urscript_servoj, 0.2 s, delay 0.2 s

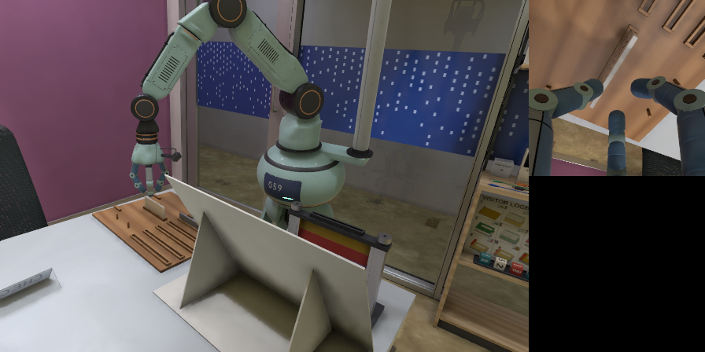R joints 34 38 104 7 33 -30, 393 -281 96, -1 0 -100, 99 -17 -1, 32, tips 0 -24 147, 21 12 147, -21 12 146. Torso joints 282. Base. Camera 994 461 491, -82 -47 -34, -52 85 7
servoj([0.5913, 0.6608, 1.8097, 0.1308, 0.5743, -0.5281])
rq_move(198)
set_thumb([0.000, -0.024, 0.147])
set_index([0.021, 0.012, 0.147])
set_middle([-0.021, 0.012, 0.146])
set_torso([0.282])
set_base([0.000, 0.000, 0.0000])

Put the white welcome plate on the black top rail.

servoj([0.5910, 0.7041, 1.8195, 0.1320, 0.5136, -0.5235])
rq_move(220)
set_thumb([0.000, -0.020, 0.146])
set_index([0.016, 0.010, 0.145])
set_middle([-0.016, 0.010, 0.145])
